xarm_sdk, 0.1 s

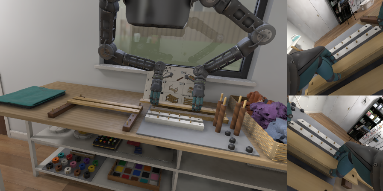R 9 47 76, 1 1 -100, 100 0 1, 35, tips 15 21 124, 21 71 125, 4 71 125, -13 71 122. L 10 272 77, 0 0 -100, -100 1 0, 35, tips 15 -21 124, 21 -71 125, 4 -71 125, -13 -71 122. Base. Camera 989 140 426, -94 -17 -31, -20 98 8
right.set_servo_cartesian([8.8, 47.1, 76.5, 179.5, -0.4, 89.9])
right.set_gripper_position(309)
right.move_thumb(14.8, 21.1, 124.1)
right.move_index(21.3, 70.8, 125.1)
right.move_middle(3.8, 71.1, 125.3)
right.move_ring(-12.7, 71.0, 121.9)
left.set_servo_cartesian([10.3, 272.3, 76.5, -179.8, 0.0, -90.8])
left.set_gripper_position(309)
left.move_thumb(15.3, -21.3, 124.2)
left.move_index(20.7, -70.9, 125.2)
left.move_middle(3.9, -71.3, 124.8)
left.move_ring(-12.6, -71.1, 121.9)
base.move(0.0, 0.0, 0.0)

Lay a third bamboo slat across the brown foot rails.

right.set_servo_cartesian([20.7, -9.5, 78.5, 179.4, -0.3, 89.7])
right.set_gripper_position(177)
right.move_thumb(15.9, 42.2, 119.0)
right.move_index(20.9, 60.3, 122.8)
right.move_middle(4.0, 64.8, 123.7)
right.move_ring(-12.5, 66.6, 121.1)
left.set_servo_cartesian([22.1, 215.7, 79.5, -179.7, 0.0, -90.7])
left.set_gripper_position(177)
left.move_thumb(17.1, -42.6, 119.0)
left.move_index(21.0, -59.5, 122.1)
left.move_middle(4.0, -65.1, 123.0)
left.move_ring(-11.8, -66.8, 121.1)
